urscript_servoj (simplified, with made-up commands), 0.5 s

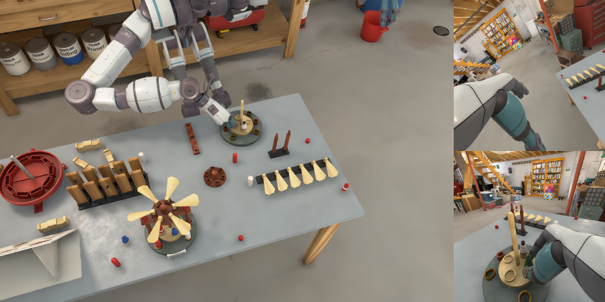R joints 98 60 -74 136 44 -56 89, 604 -51 70, -1 53 -85, 100 8 4, 5, tips 22 40 153, 24 76 155, 9 56 78. L joints 138 72 -56 97 85 -103 22, 642 510 494, 0 0 -100, -100 0 0, 119, tips 21 14 152, 30 -130 154, 6 -130 154. Torso joints 324. Base. Camera 1475 -479 1299, -50 23 -83, 42 91 0
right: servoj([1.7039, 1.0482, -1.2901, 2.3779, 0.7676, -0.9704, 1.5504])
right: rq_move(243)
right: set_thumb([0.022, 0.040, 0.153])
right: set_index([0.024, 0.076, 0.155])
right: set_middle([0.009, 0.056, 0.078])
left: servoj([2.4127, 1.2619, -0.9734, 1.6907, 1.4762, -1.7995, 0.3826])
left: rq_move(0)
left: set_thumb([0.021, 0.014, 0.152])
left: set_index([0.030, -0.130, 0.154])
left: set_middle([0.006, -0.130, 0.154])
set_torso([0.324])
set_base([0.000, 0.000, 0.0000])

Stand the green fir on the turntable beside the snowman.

right: servoj([1.6991, 1.0466, -1.2914, 2.3765, 0.7612, -0.9692, 1.5516])
right: rq_move(255)
right: set_thumb([0.023, 0.051, 0.150])
right: set_index([0.025, 0.066, 0.152])
left: rq_move(2)
left: set_index([0.027, -0.130, 0.154])
left: set_middle([0.006, -0.112, 0.154])
set_base([0.000, 0.000, -0.0002])
